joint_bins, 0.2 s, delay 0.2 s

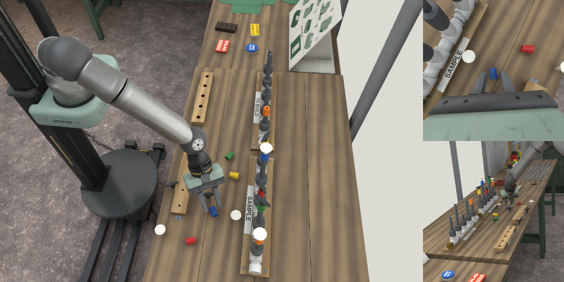R joints 48 53 30 95 96 -36 -82, 590 -344 45, 25 -43 -87, -86 -50 0, 32. Torso joints 535. Camera 700 -746 959, -13 57 -81, 99 15 -5

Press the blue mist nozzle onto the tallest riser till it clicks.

126 134 124 126 121 132 134 75 128
